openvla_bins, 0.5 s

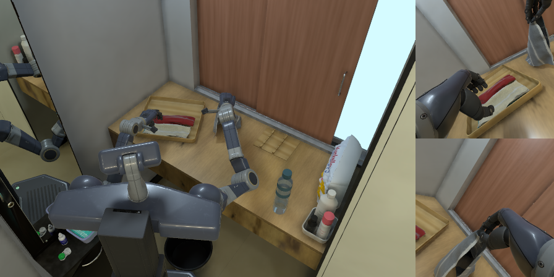R 76 -171 1869, -1 19 98, 7 -98 19, 0, tips 17 46 121, 22 60 126, 4 55 125, -13 51 122, -28 53 109. L -252 -76 1874, 26 35 90, -30 91 -27, 46, tips 15 -17 124, 21 -77 125, 4 -77 125, -13 -78 122, -28 -80 110. Base. Camera 2235, -1 -70 -72

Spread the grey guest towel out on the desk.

109 103 83 142 122 118 0 128 128 128 128 128 128 128 128 128 128 128 128 128 128 128 128 128 128 128 128 128 122 128 128 128 128 128 128 128 128 128 128 128 128 128 128 128 128 128 128
